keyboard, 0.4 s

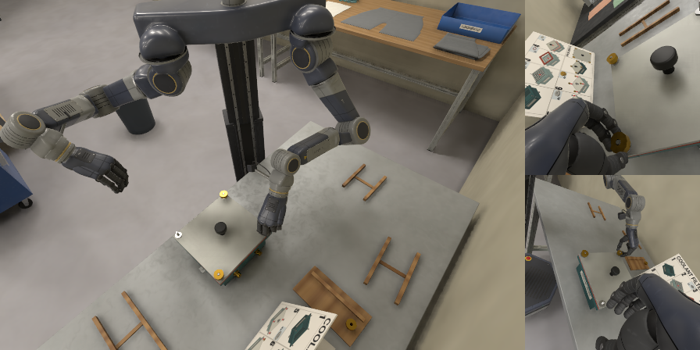R -464 593 497, -1 100 0, 100 1 -4, 40, tips 15 19 124, 21 74 126, 4 74 125, -13 75 122, -28 76 109. L -23 793 447, 1 100 0, 43 0 90, 14, tips 19 -31 124, 24 -67 125, 6 -53 123, -10 -43 56, -22 -42 51. Base. Camera 916, -4 76 65, 100 5 0

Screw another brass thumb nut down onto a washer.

L> a1 w2 e5 x14
